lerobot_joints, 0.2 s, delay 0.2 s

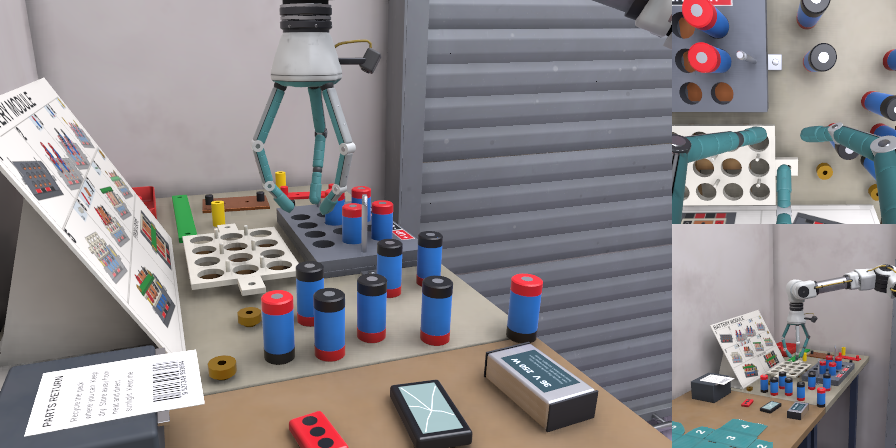R joints 124 32 -115 88 112 -81 -21, 680 -179 120, 0 1 -100, 34 94 1, 40, tips 0 -27 199, 23 13 199, -23 13 199. Torso joints 250. Base. Camera 739 512 320, -13 -94 -31, -99 13 -1
{"j1.pos": 123.6, "j2.pos": 32.3, "j3.pos": -114.8, "j4.pos": 87.9, "j5.pos": 112.4, "j6.pos": -80.8, "j7.pos": -20.9, "grip.pos": 23, "thumb_x.pos": 0.0, "thumb_y.pos": -26.9, "thumb_z.pos": 199.2, "index_x.pos": 22.6, "index_y.pos": 12.9, "index_z.pos": 199.0, "middle_x.pos": -22.6, "middle_y.pos": 13.0, "middle_z.pos": 199.1, "t1.pos": 250.1, "forward.pos": 0.0, "left.pos": 0.0, "turn_left.pos": 0.0}

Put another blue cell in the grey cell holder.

{"j1.pos": 119.6, "j2.pos": 15.9, "j3.pos": -111.6, "j4.pos": 73.1, "j5.pos": 114.5, "j6.pos": -82.6, "j7.pos": -18.5, "grip.pos": 23, "thumb_x.pos": 0.0, "thumb_y.pos": -26.4, "thumb_z.pos": 199.3, "index_x.pos": 22.7, "index_y.pos": 12.9, "index_z.pos": 199.0, "middle_x.pos": -22.7, "middle_y.pos": 12.9, "middle_z.pos": 199.0, "t1.pos": 249.3, "forward.pos": 0.0, "left.pos": -0.1, "turn_left.pos": 0.0}
